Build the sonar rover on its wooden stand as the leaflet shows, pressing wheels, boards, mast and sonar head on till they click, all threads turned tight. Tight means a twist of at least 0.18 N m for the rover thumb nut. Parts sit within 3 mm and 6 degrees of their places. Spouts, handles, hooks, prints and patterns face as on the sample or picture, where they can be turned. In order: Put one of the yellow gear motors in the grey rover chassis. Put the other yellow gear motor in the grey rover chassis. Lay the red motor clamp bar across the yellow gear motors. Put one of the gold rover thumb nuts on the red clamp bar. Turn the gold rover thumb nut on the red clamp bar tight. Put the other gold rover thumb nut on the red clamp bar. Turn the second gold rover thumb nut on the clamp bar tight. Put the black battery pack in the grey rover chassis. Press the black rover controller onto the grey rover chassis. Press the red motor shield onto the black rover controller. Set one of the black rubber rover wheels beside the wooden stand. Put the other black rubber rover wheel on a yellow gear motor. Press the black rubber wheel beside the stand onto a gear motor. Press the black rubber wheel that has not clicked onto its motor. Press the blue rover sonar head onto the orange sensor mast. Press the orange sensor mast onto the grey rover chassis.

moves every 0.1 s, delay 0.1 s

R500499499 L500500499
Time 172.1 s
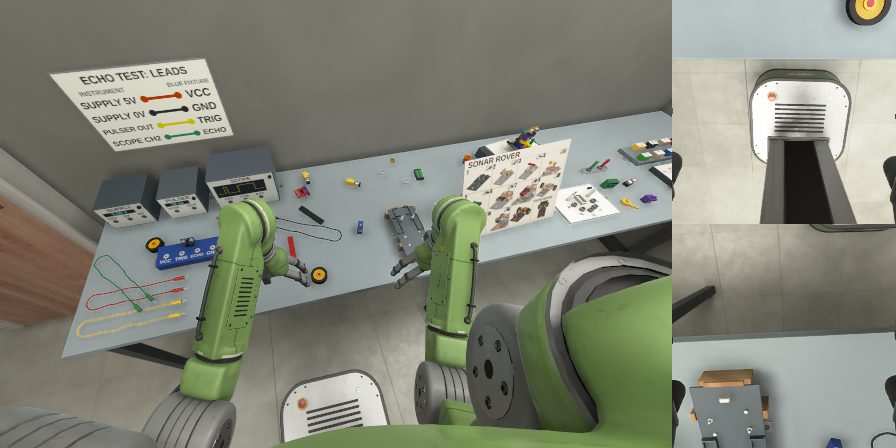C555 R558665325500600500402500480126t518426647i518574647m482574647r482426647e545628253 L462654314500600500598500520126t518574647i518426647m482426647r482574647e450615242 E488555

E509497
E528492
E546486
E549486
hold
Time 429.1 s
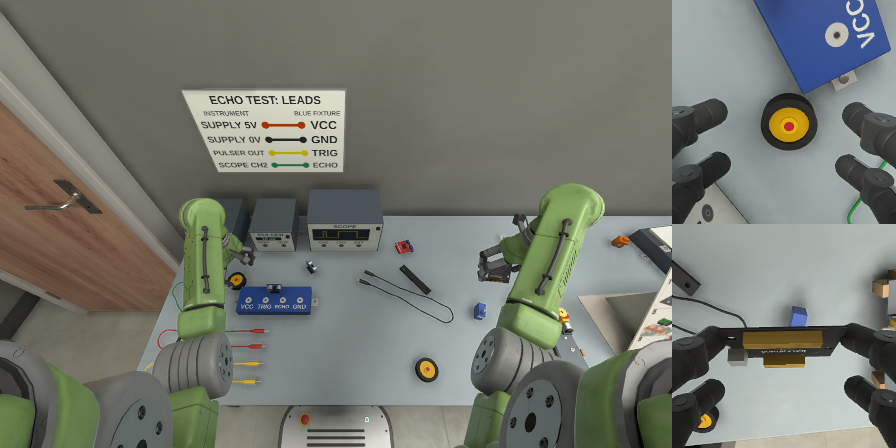C552 R608650327499600501599501489065t519459646i518540646m482547647r482453647e565606265 L425675344500600500450500413067t519542646i518459647m482458647r482542647e444619270 E500552

R534507466500497499500
R532510465500498499500
R530514465500498499500
R530516465500498499500
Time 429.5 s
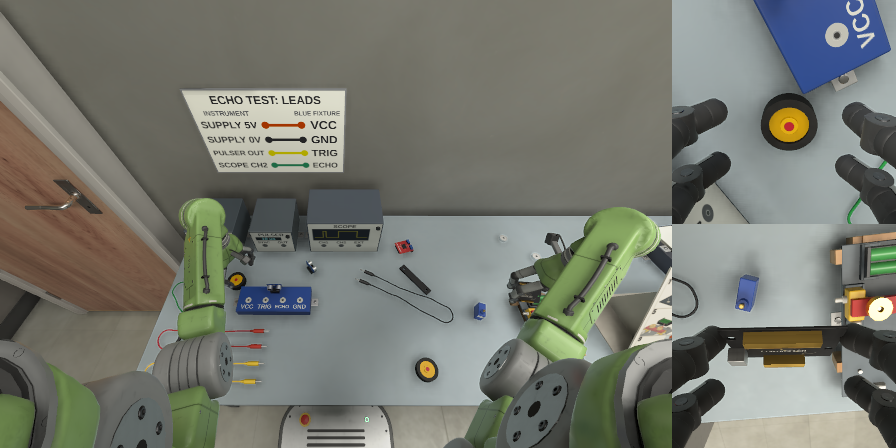C552 R622653313499600500600501492065t519459646i518540646m482547647r482453647e568609261 L425675344500600500450500413067t519542646i518459647m482458647r482542647e444619270 E500552

R529519465499498500500
R528520465499498500500
R527521466500498499500
R526522466500498499500
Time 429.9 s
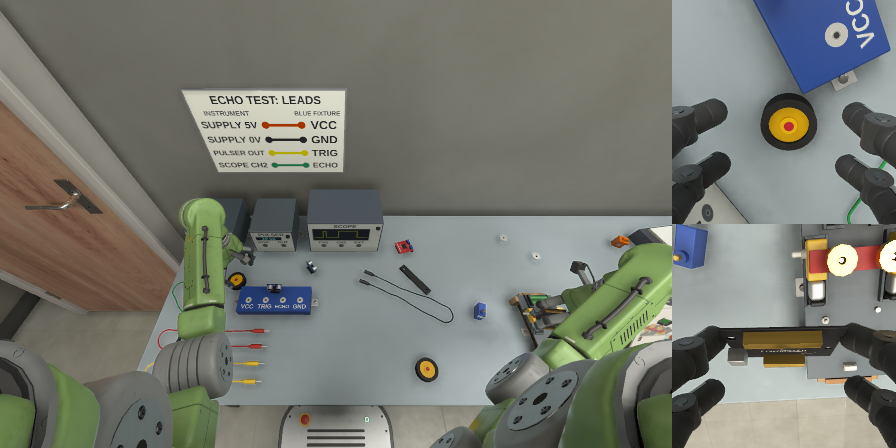C552 R634662299499600500600501496065t519459646i518540646m482547647r482453647e572614258 L425675345500600500450500413067t519542646i518459647m482458647r482542647e444619270 E500552

R525523467500498499500
R523522469500498499500
R519520474500498499500
R514517479
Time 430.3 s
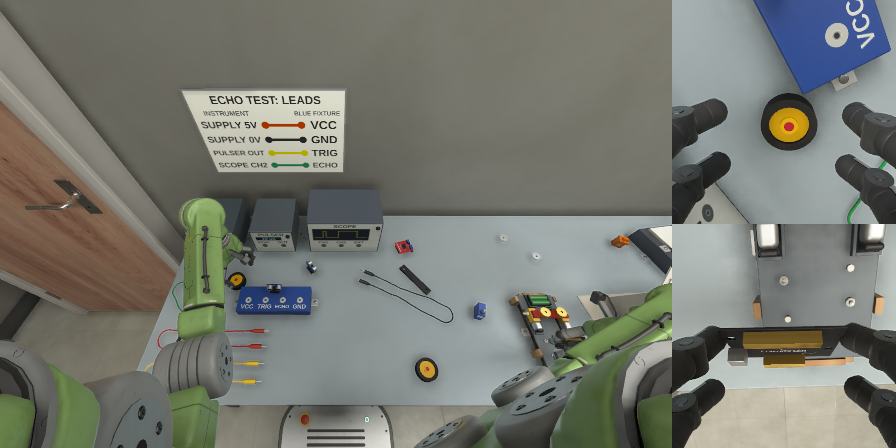C552 R644671286499600500600501498065t519459646i518540646m482547647r482453647e575619255 L425675345500600500450500413067t519542646i518459647m482458647r482542647e444619270 E500552

R508513488500499499500
R503509494500499499500
R500505498
hold
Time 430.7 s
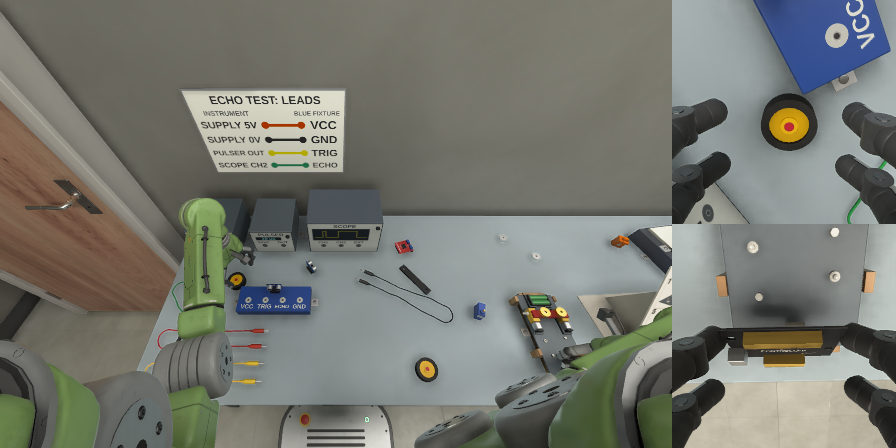C552 R648676282499600500600501500065t519459646i518540646m482547647r482453647e576621254 L425675345500600500450500413067t519542646i518459647m482458647r482542647e443619270 E500552

hold
hold
hold
hold
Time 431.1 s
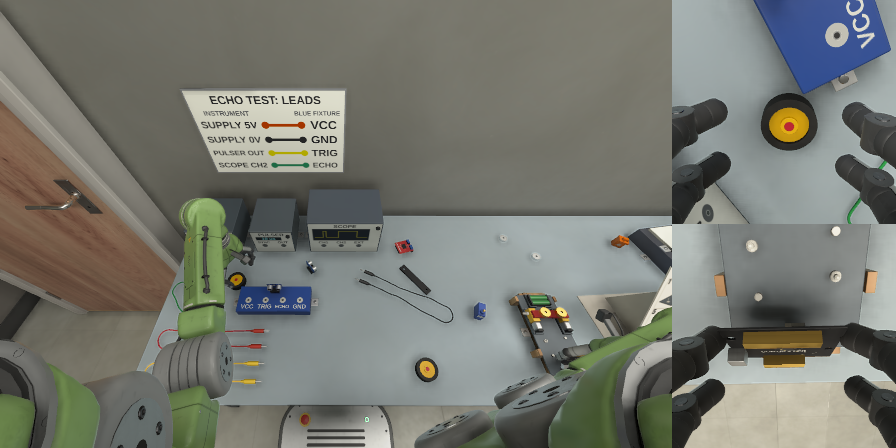C552 R648677282500600500600500500065t519459646i518540646m482547647r482453647e576621254 L425675345500600500450500413067t519542646i518459647m482458647r482542647e444619270 E500552

R498499499
hold
hold
hold
R502501506
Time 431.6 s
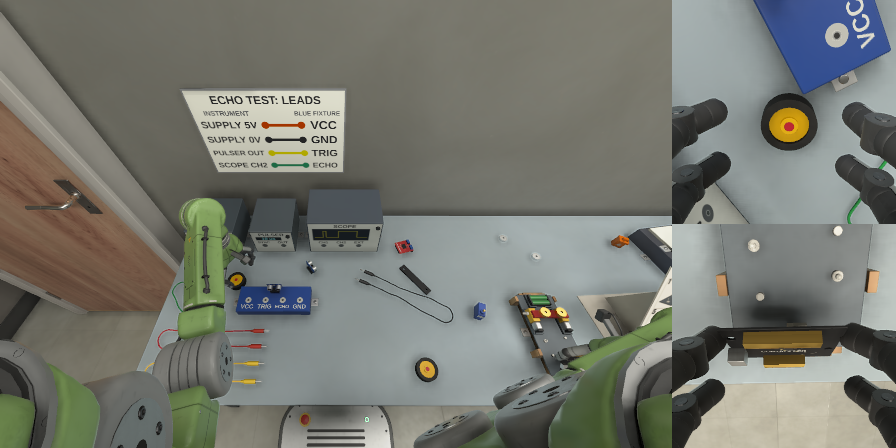C552 R647677282500600500600500500065t519459646i518540646m482547647r482453647e576621254 L425675345500600500450500413067t519542646i518459647m482458647r482542647e444619270 E500552

R504502514
R505504518
R505506518
R503509515
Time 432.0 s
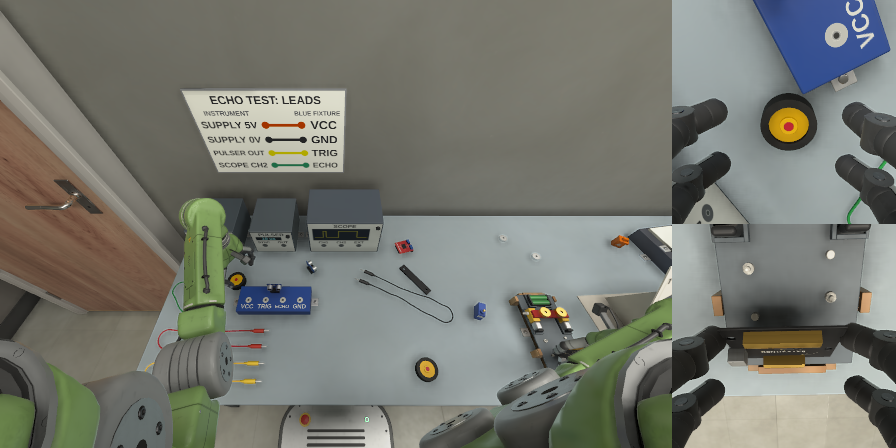C552 R649678288500600500600500500065t519459646i518540646m482547647r482453647e579620257 L425675345500600500450500413067t519542646i518459647m482458647r482542647e444619270 E500552

R501509512
R500508508
R499507506
R499505504
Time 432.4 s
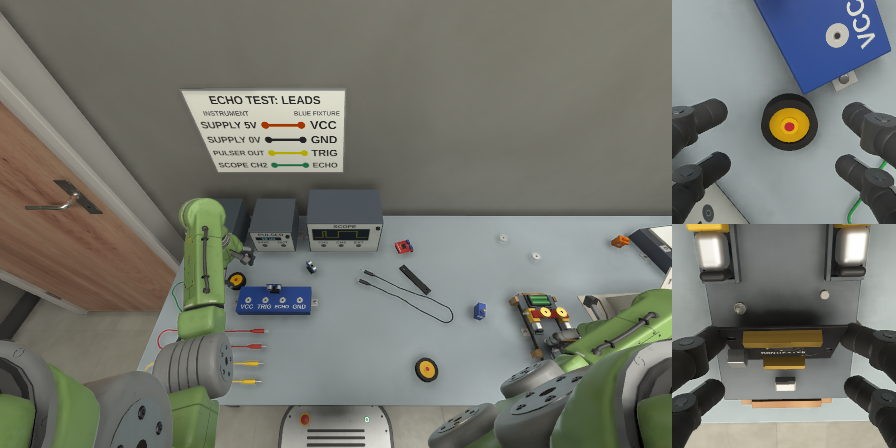C552 R650682292500600500600500500065t519459646i518540646m482547647r482453647e581621259 L425675344500600500450500413067t519542646i518459647m482458647r482542647e444619270 E500552

R499504503
R500502501
hold
hold
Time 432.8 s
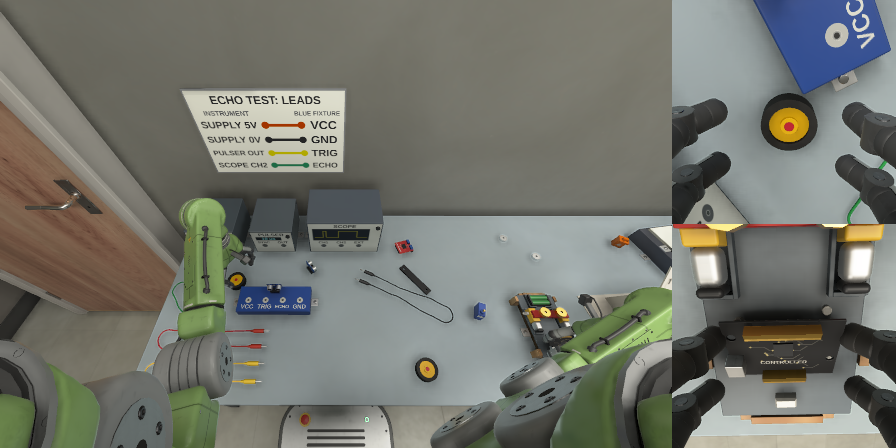C552 R650684294500600500600500500065t519459646i518540646m482547647r482453647e581622260 L425675344500600500450500413067t519542646i518459647m482458647r482542647e444619270 E500552

R499499499
hold
R499501499
R500502499
R500503500
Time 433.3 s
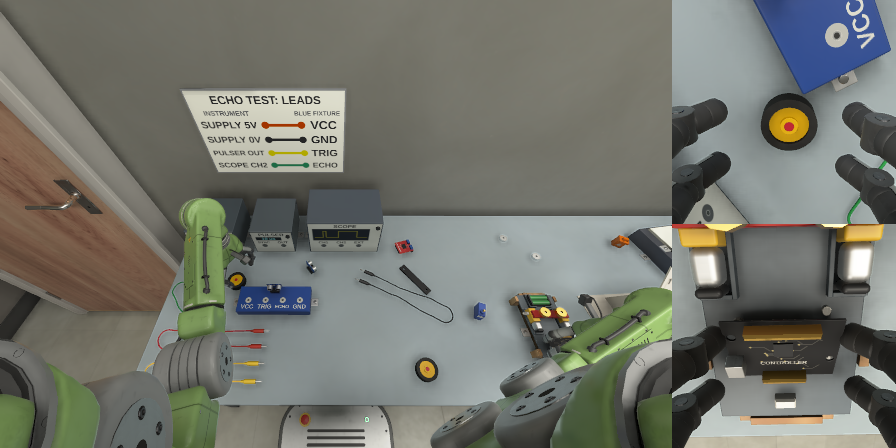C552 R650684294500600500600500500065t519459646i518540646m482547647r482453647e581622260 L425675345500600500450500413067t519542646i518459647m482458647r482542647e444619270 E500552

R500503500
R499504500
R499504500
R499503500
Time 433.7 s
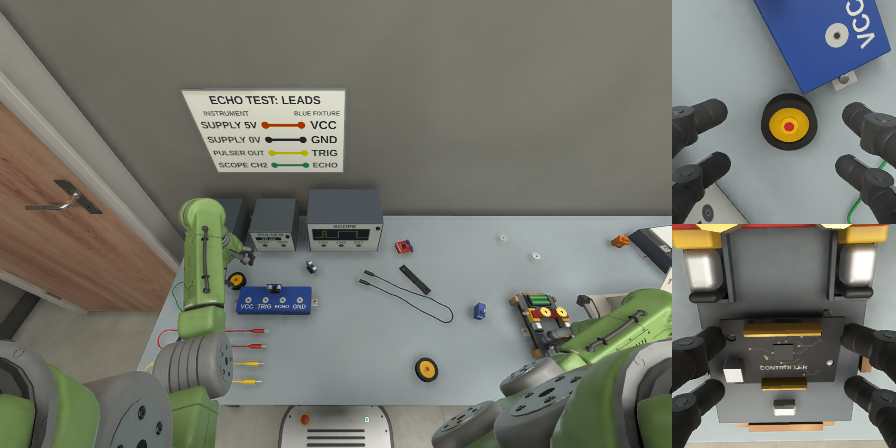C552 R650686294500600500600500500065t519459646i518540646m482547647r482453647e581622260 L425675345500600500450500413067t519542646i518459647m482458647r482542647e444619270 E500552

R499502499
R499501499
hold
Rt499502500i500495500
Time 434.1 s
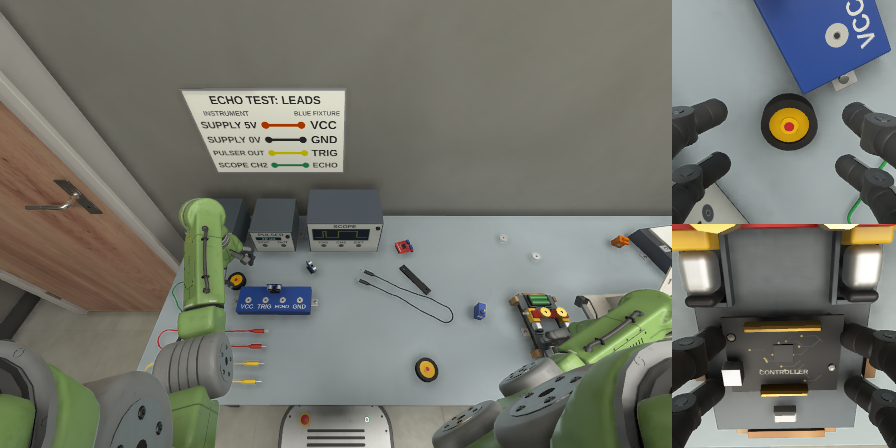C552 R650687294500600500600500500065t519459646i518540646m482547647r482453647e581623260 L425675345500600500450500413067t519542646i518459647m482458647r482542647e444619270 E500552

Rt499504501
Rt500503501i500496500
Rt500502500i500499500
Rt501500499i500501500m500501500r500499500
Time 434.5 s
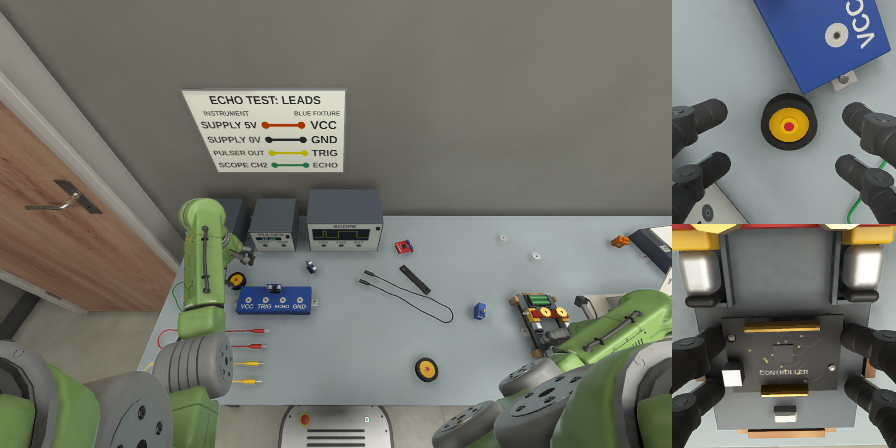C552 R650687294500600500600500500066t518459647i518541647m482547647r482453647e581623260 L425675345500600500450500413067t519542646i518459647m482458647r482542647e444619270 E500552

Rt501499499i500501500m500502500r500498500
R500499499t500498499i500502500m500503500r500497500
Rt500497500i500502500m500504500r500497500
Rt500496500i500504500m500505500r500497500
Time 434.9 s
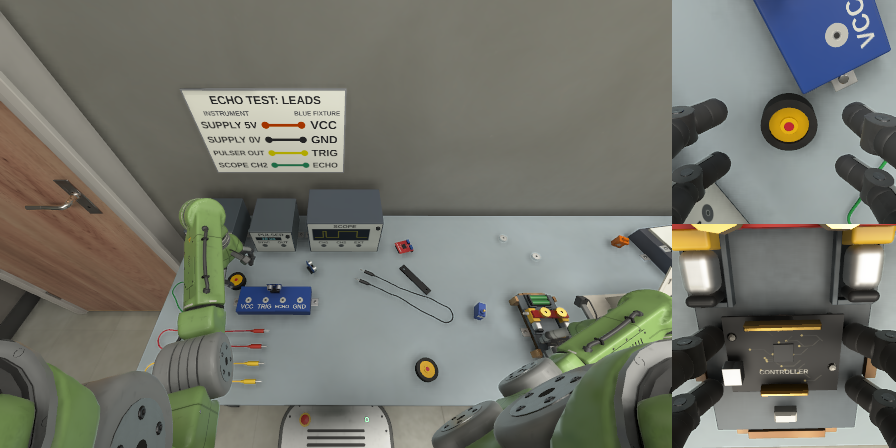C552 R650687294500600500600500500069t519457646i518542647m482549647r482451647e581623260 L425675345500600500450500413067t519542646i518459647m482458647r482542647e444619270 E500552

Rt500495500i500505500m500502500r500499500
Rm500502500
hold
Rm500503500
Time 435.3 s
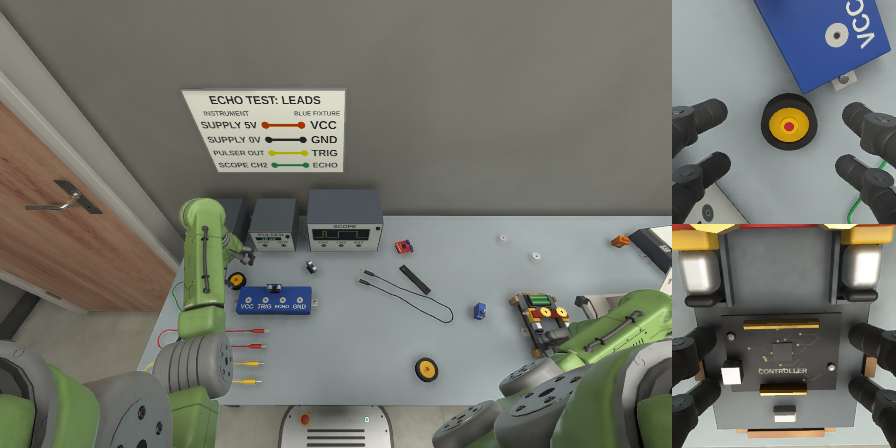C552 R650687294500600500600500500079t519452646i518547647m482550647r482450647e581622260 L425675345500600500450500413067t519542646i518459647m482458647r482542647e444619270 E500552

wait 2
Rm500504500
hold
R499498499t500503501i500497500m500499500r500502500
R499493499t500508501i500492500m500493500r500508500
R500487500500497500500t500511500i500488500m500489500r500512500
R500487500500483500500i500488500m500489500r500512500
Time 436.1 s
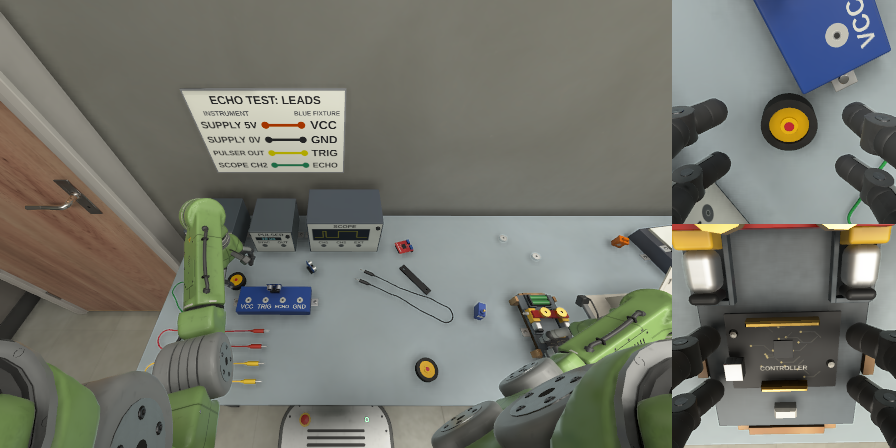C552 R650685294500600500600500501066t519459647i518541647m482544647r482457647e581622260 L425675345500600500450500413067t519542646i518459647m482458647r482542647e443619270 E500552

R499491500500467500500t500509500i500490500m500488500r500512500
R498495501500454500500t500504500i500495500m500490500r500505500
R499496501500449500500t500505500i500496500m500495500r500505500
R499498501500446500500i500496499m500496499r500504499
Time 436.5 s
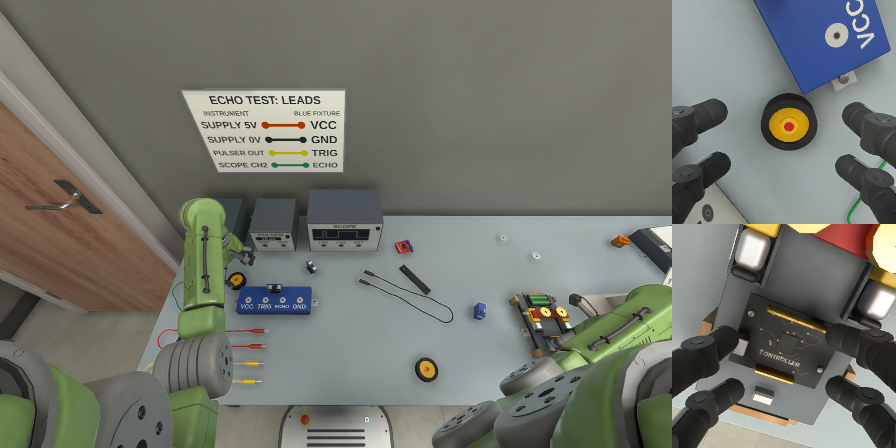C552 R650682295500600500583500556049t519467647i518532647m482533647r482466647e581622260 L425675345500600500450500413067t519542646i518459647m482458647r482542647e444619270 E500552

R500497501500446500500t500511497i500484496m500485496r500517496
R499498501500448500500t500502500i500498500m500497500r500502500
R499498501500452500500t500499501i500504501m500502501
R499498501500462500500i500508502e501508501 Le500499501
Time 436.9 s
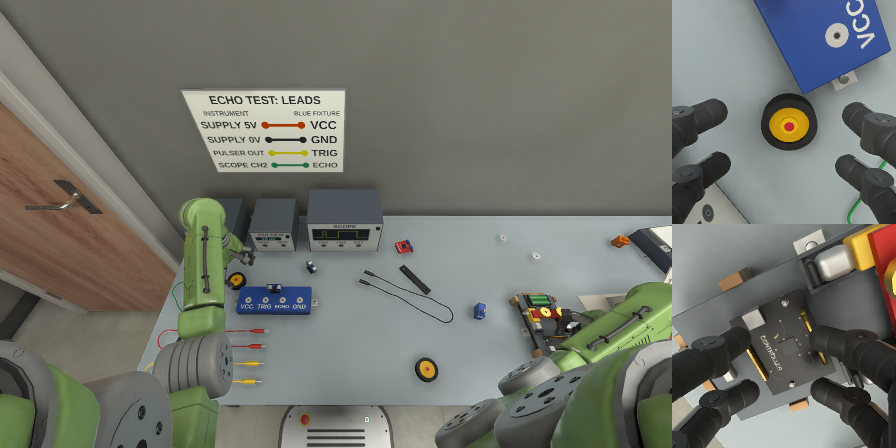C552 R650682296500600500525500597039t519471646i518526646m482527646r482473646e581624260 L425675345500600500450500413067t519542646i518459647m482458647r482542647e444619270 E500552

R499498500500473500500
R499499500500486500500t500499500
R499499499500495500500
hold
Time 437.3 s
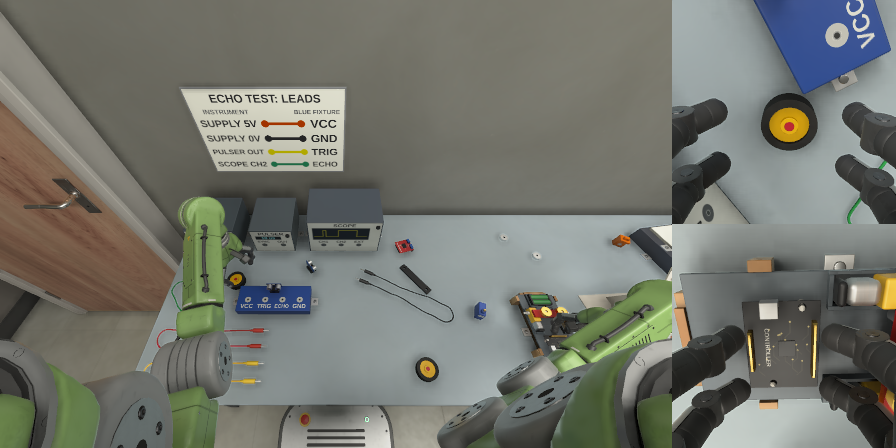C552 R650680296500600500499500600045t519470647i518530647m482530647r482470646e582625261 L425674344500600500450500413067t519542646i518459647m482458647r482542647e444617270 E500552

hold
Rt500511500i500491500m500491500r500509500
Rt500517501i500492502m500492502r500508502
Rt500517500i500492502m500491502r500508502
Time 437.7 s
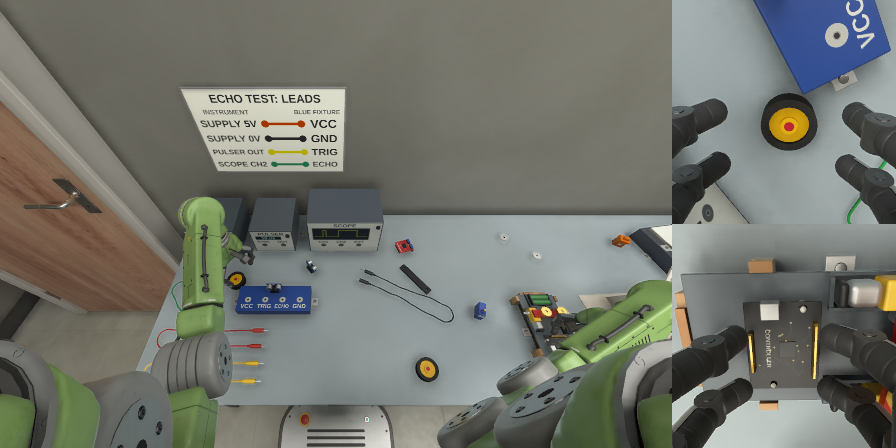C552 R650681296500600500499500600030t519479647i518525647m482525647r482475647e582625261 L425674345500600500450500413067t519542646i518459647m482458647r482542647e444617270 E500552

Rt500513499i500490501m500490501r500509501
Ri500488499m500488499r500512499
Ri500487498m500487498r500513498
hold
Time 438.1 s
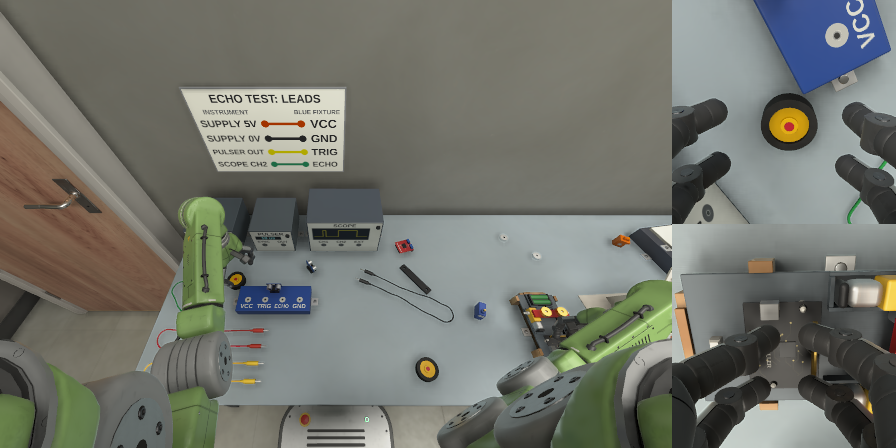C552 R650681296500600500499500600008t519491646i518515648m482515648r482485648e582625261 L425674345500600500450500413067t519542646i518459647m482458647r482542647e444617270 E500552

Rm500495499
hold
hold
R500505499e499496500 Le500495500
R499510499e498498499
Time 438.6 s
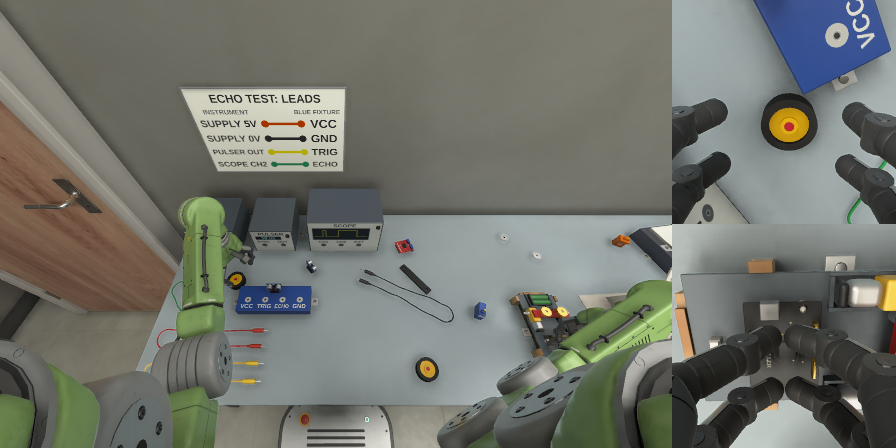C552 R650682296500600500499500600001t519492646i518508647m482508647r482492646e582625261 L425674344500600500450500413067t519542646i518459647m482458647r482542647e444617270 E500552

R499511499e498502499 Le500497500
R498510499
R498507499t500500501
R497508498
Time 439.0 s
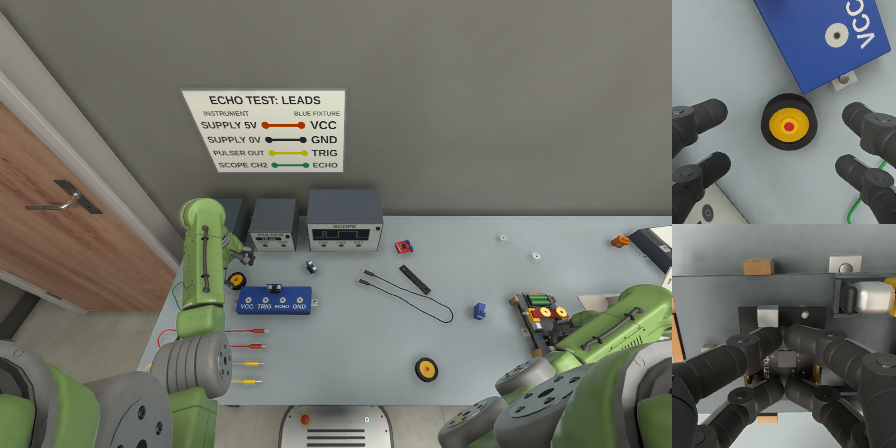C552 R650686296500600500499500600000t518492646i518508646m482507646r482492646e582626261 L425675345500600500450500413067t519542646i518459647m482458647r482542647e444617270 E500552

R496512498500500500500m500501500
R496514498t500500501m500502501r500500501
R495517498i500500501
R495520498t500498502
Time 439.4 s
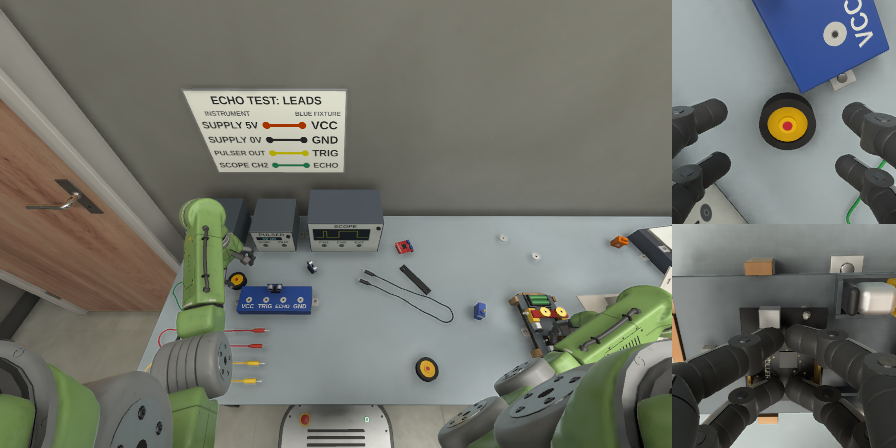C552 R651686296501600500499500600000t518493646i518509646m482508647r482493646e582627261 L426675345500600500450500413067t519542646i518459647m482458647r482542647e445617271 E500552

Rt501497502
hold
R495521498
hold
R495520498
R496515498
R497510499
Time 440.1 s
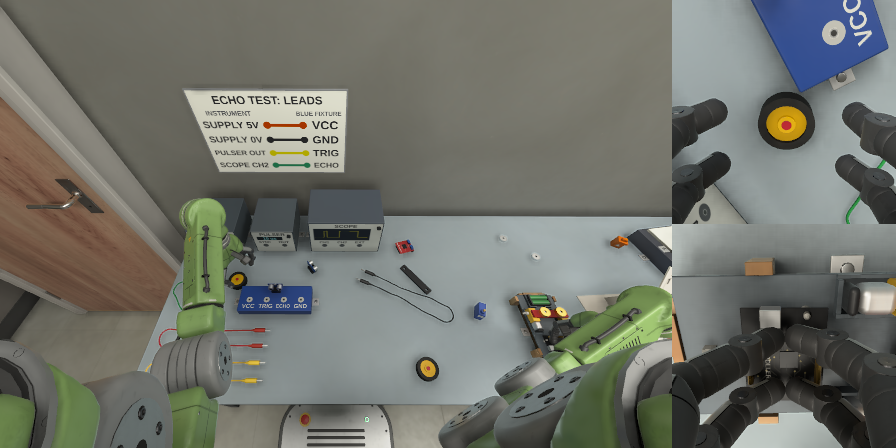C552 R651686296501600501499499600000t518493646i518509646m482508647r482493647e583627261 L426675345500600500450500413067t519542646i518459647m482458647r482542647e445617271 E500552

R499501500
R500493500t500499500i500499500m500499500r500499500
R501488500t500498500m500499500
R501486500t500499499m500499500
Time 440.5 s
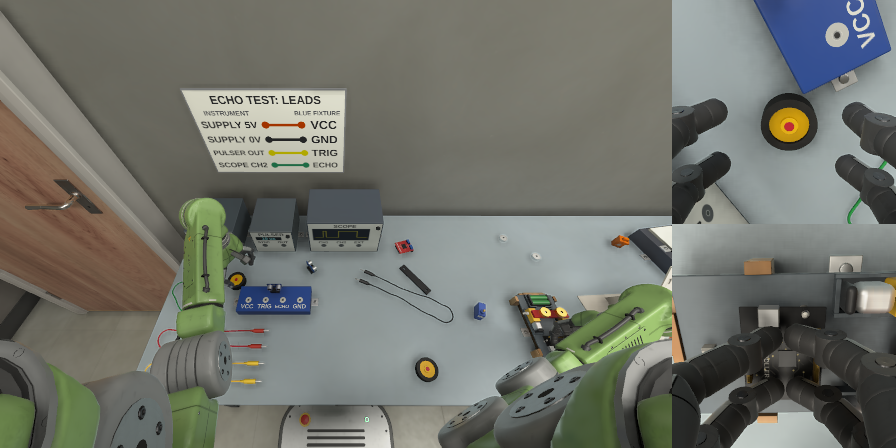C552 R650685296500600500499500600001t518492647i518508647m482509647r482492647e581626261 L425675345500600500450500413067t519542646i518459647m482458647r482542647e443617270 E500552

Rt500500499
R499496499t500501500
hold
hold
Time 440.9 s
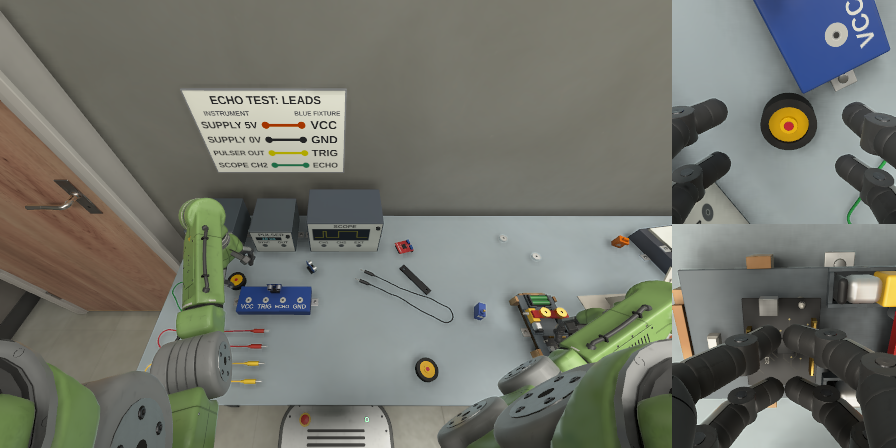C552 R651681296500600500499500600000t518492646i518508647m482508647r482492647e582625261 L425675345500600500450500413067t519542646i518459647m482458647r482542647e444617270 E500552

hold
hold
R495492501500493500500t500495500i500506500m500506500r500495500
R489484503500485500500t500489500i500511500m500511500r500489500
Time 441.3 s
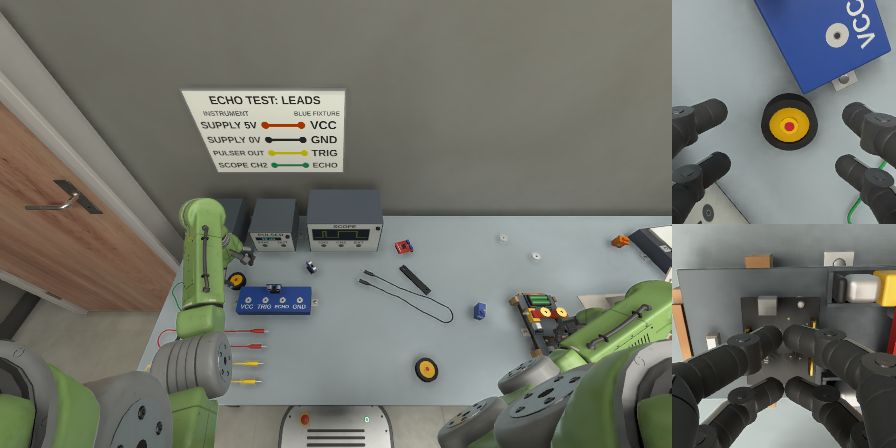C552 R650682296500600500499500600000t518492647i518508647m482508647r482492647e582624261 L425675344500600500450500413067t519542646i518459647m482458647r482542647e443617270 E500552

R478478510500476500500t500485500i500516500m500516500r500485500
R467477517500469500500t500483500i500518500m500518500r500482500
R459481525500466500500t500483500i500519500m500519500r500482500
R456487532500465500500t500482500i500519500m500519500r500481500
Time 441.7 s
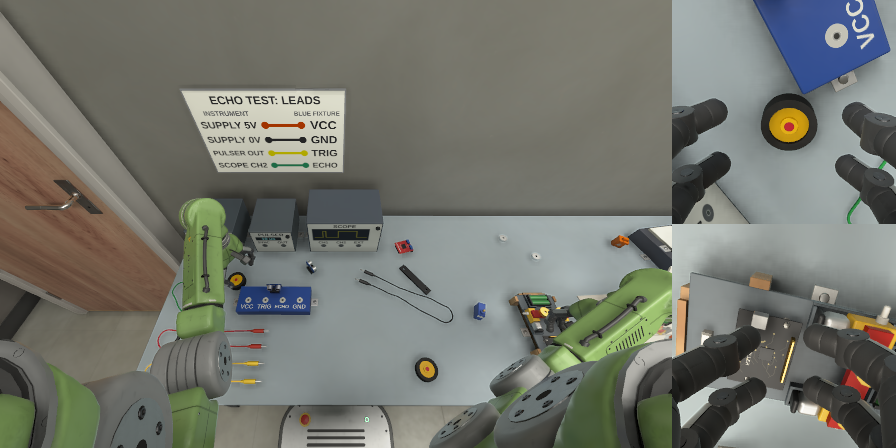C552 R642674300500600500469500595030t518476647i518522647m482522647r482478647e577624261 L425675345500600500450500413067t519542646i518459647m482458647r482542647e443617270 E500552

R457494537500467501500t500486500i500515500m500515500r500485500
R458500540500469501500
R460504542500472501500
R461506542500474501500
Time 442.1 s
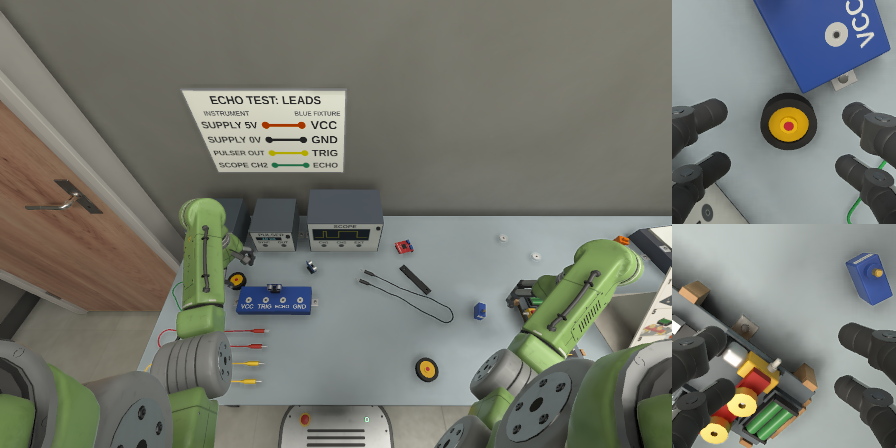C552 R623671317501600500426501567068t518457647i518542647m482542647r482458647e569625265 L425675345500600500450500413067t519542646i518459647m482458647r482542647e444617270 E500552

R461507543501475501500
R461507542501475500500
R461507541501476500500
R461507542501478500500
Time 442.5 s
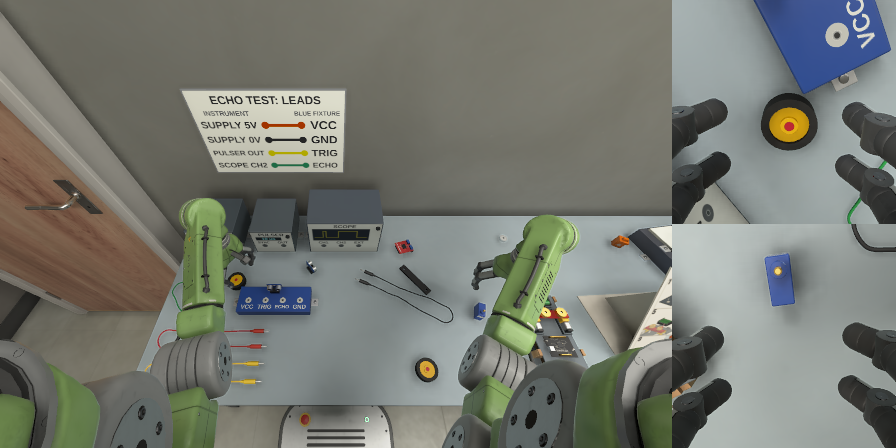C552 R607674335501600500407501536070t518457647i518543647m482543647r482457647e566625272 L425675344500600500450500413067t519542646i518459647m482458647r482542647e444617269 E500552

R460506542501479501500
R460505541500479501500
R460505540500480500500
R459504540501482500500
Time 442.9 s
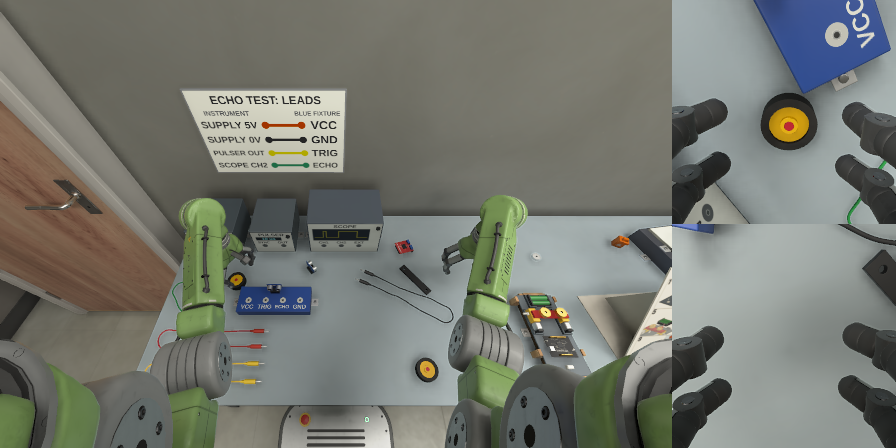C552 R591677352500600499400500506070t518457647i518543647m482543647r482457647e563624282 L425675344500600500450500413067t519542646i518459647m482458647r482542647e444617269 E500552

R458503540501484500500
R459503539501485501500
R460503537501487501500
R463502535501489500500
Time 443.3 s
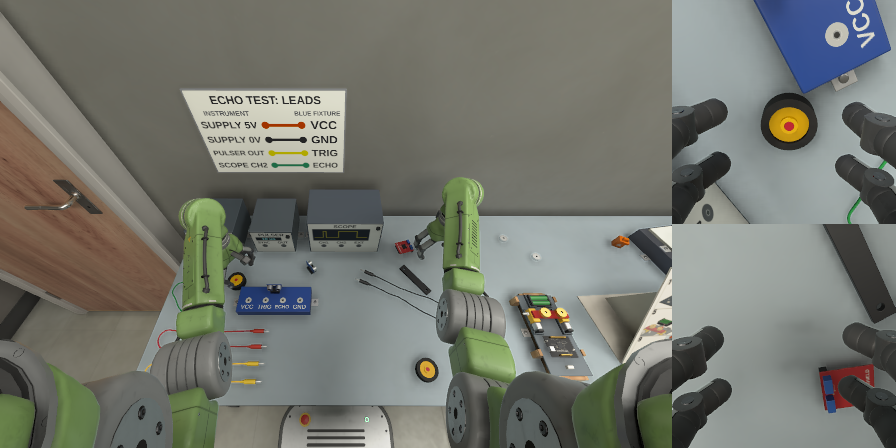C552 R574679369500600499401500483070t518457647i518543647m482543647r482457647e558620295 L425675344500600500450500413067t519542646i518459647m482458647r482542647e444617269 E500552

R471501527501492500500
R480500518501495500500
R490500508501497500500
hold
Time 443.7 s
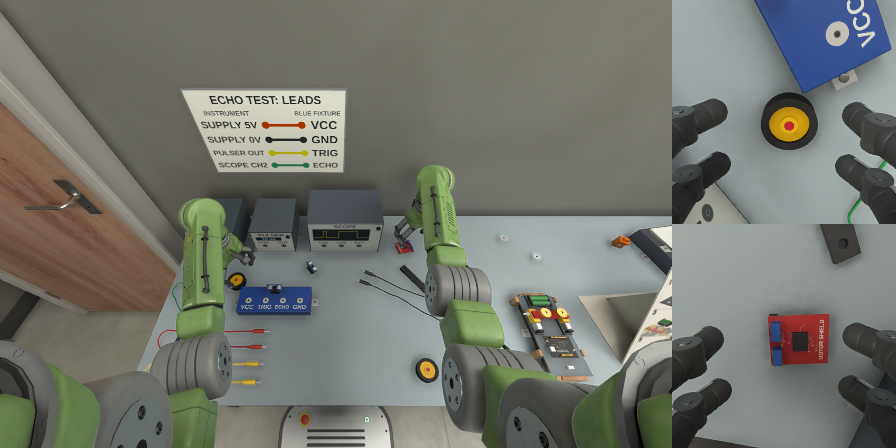C552 R563680379501600499404501473070t518457647i518543647m482543647r482457647e555615302 L425675344500600500450500413067t519542646i518459647m482458647r482542647e444617269 E500552

hold
hold
hold
hold
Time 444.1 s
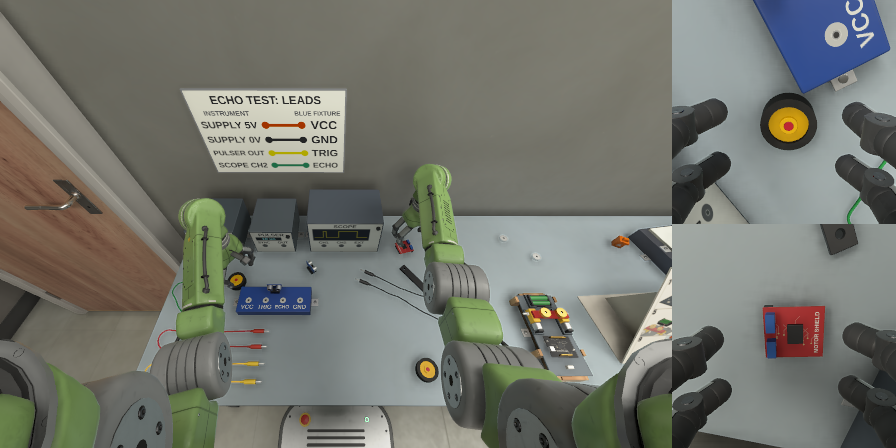C552 R563680379501600500404501472070t518457647i518543647m482543647r482457647e555616302 L425675344500600500450500413067t519542646i518459647m482458647r482542647e444617269 E500552

hold
R501500499
hold
hold
R500499499
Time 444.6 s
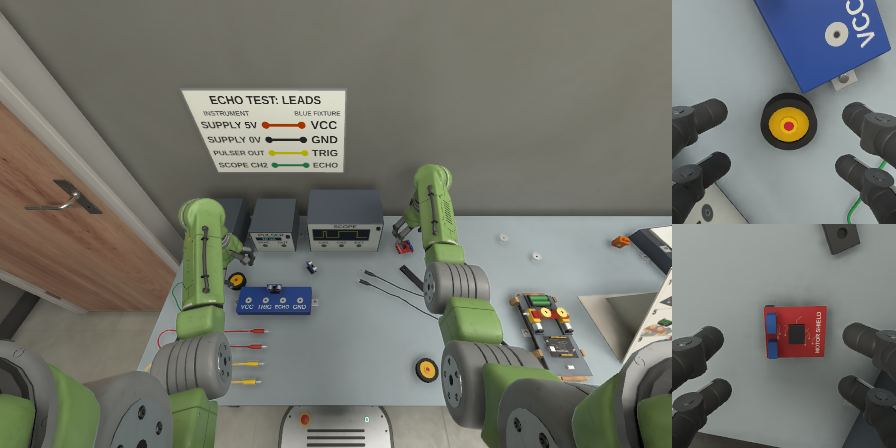C552 R563680379501600500404501472070t518457647i518543647m482543647r482457647e555616302 L425675344500600500450500413067t519542646i518459647m482458647r482542647e444617269 E500552

hold
R498502499
R495509499
R493516499500500501500
R495522499
R497524499
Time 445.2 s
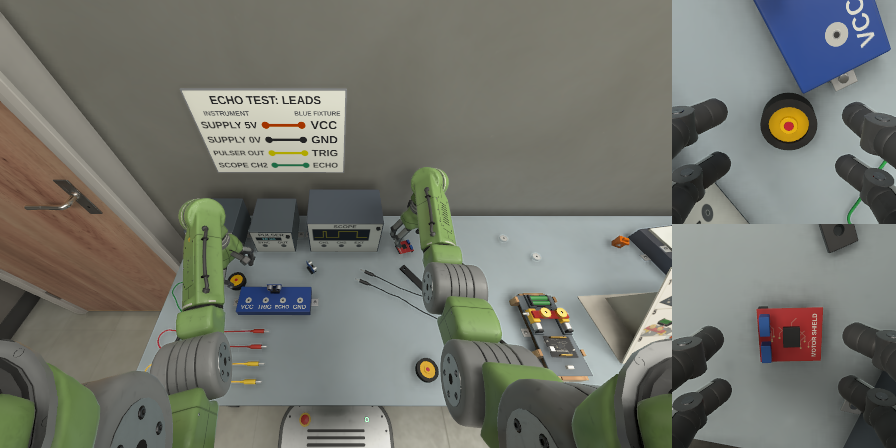C552 R561685380500600500404500472070t518457647i518543647m482543647r482457647e554617303 L425675344500600500450500413067t519542646i518459647m482458647r482542647e444617269 E500552

R499522499
R499519498
R500513498
R500508499
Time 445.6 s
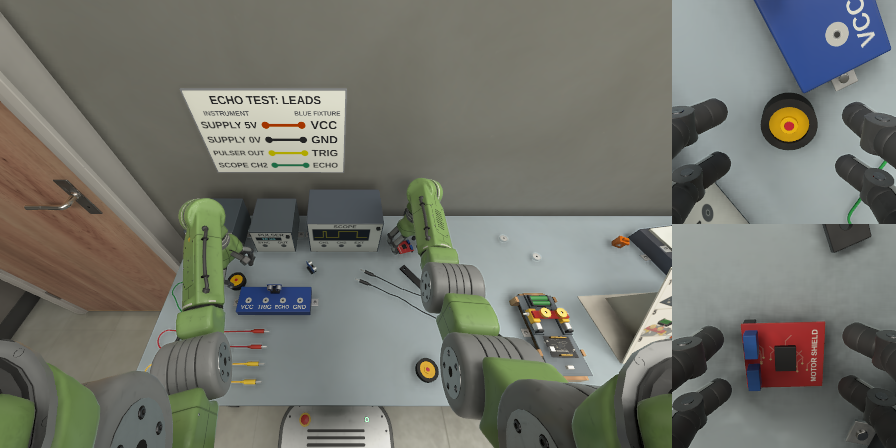C552 R560694379500600500404499472070t518457647i518543647m482543647r482457647e554618304 L425675344500600500450500413067t519542646i518459647m482458647r482542647e444617269 E500552

hold
hold
hold
Rt500503500i500497500m500498500r500503500
Rt500505500i500495500m500495500r500505500
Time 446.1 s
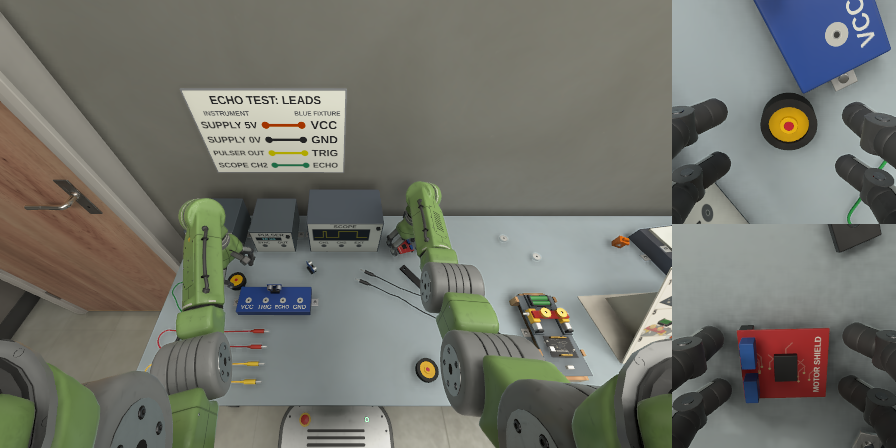C552 R560696380500600500404500472070t518457647i518543647m482543647r482457647e554618304 L425675344500600500450500413067t519542646i518459647m482458647r482542647e444617269 E500552

hold
Rt500505500i500495500m500495500r500505500
Rt500505500i500495500m500495500r500505500
Rt500505500i500495500m500495500r500505500
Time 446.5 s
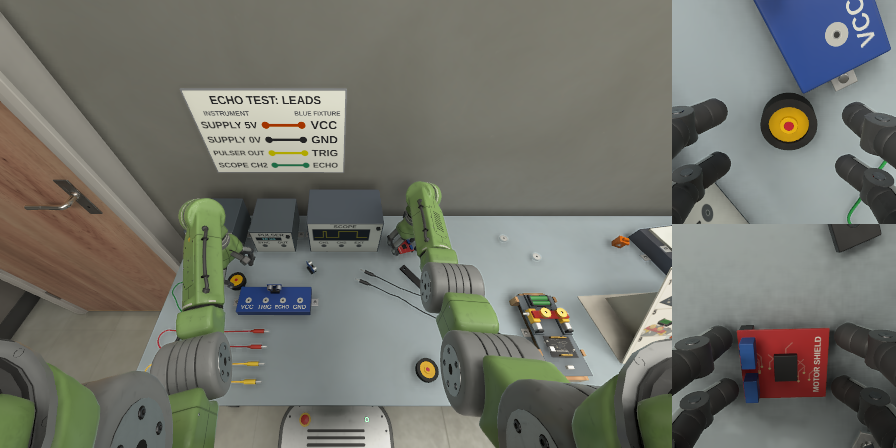C552 R560696380500600500404500472056t518464647i518536647m482537647r482464647e554618304 L425675344500600500450500413067t519542646i518459647m482458647r482542647e444617269 E500552

Rt500506500i500495500m500495500r500505500
Rt500506500i500495500m500494500r500505500
Rt500501500i500499500m500494500r500505500
Rt500503499i500495499m500495499r500504499
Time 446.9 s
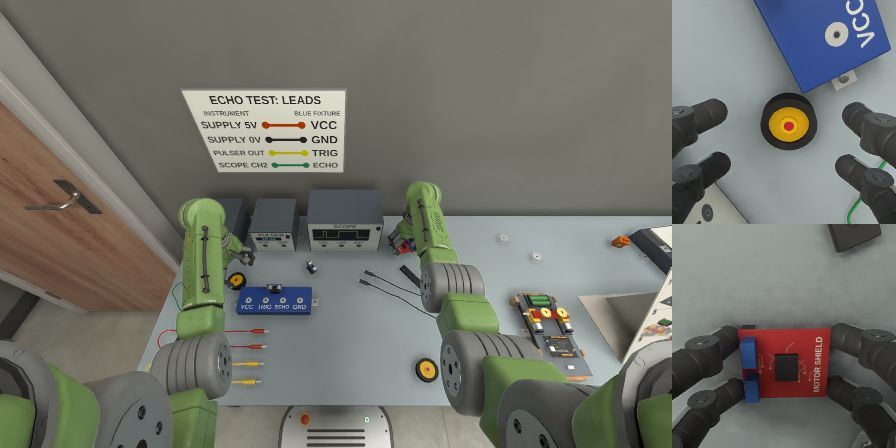C552 R560696380500600500404500472050t518468647i518534647m482533647r482467647e554618304 L425675344500600500450500413067t519542646i518459647m482458647r482542647e444617269 E500552

Rt500507498i500489498m500490498r500509498
Rt500511497i500484496m500485496r500515496
Ri500485497
hold
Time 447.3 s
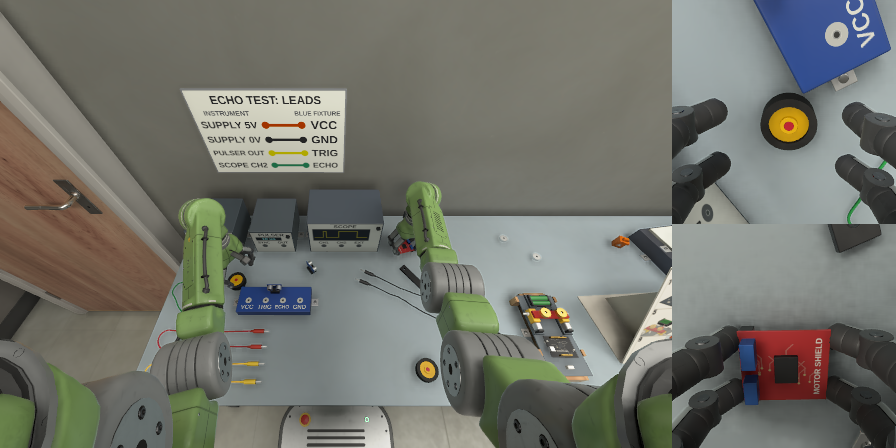C552 R560696380500600500404500472047t518469646i518532646m482532647r482469646e554618304 L425675344500600500450500413067t519542646i518459647m482458647r482542647e444617269 E500552

Rr500513497
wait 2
R500493499 L498505502
R501486499 L496510505
R506479500 L495512506
R513477500 L495511505500501500500
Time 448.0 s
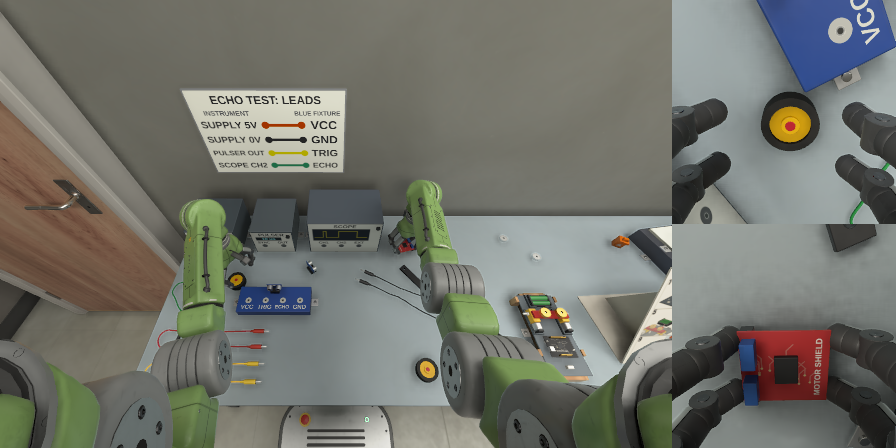C552 R561692380500600500404500472047t518469646i518532646m482532647r482469646e555618303 L424678346500600500450500413067t519542646i518459647m482458647r482542647e443618271 E500552

R523477499 L497506503
R530480497
R529483497
R521487497
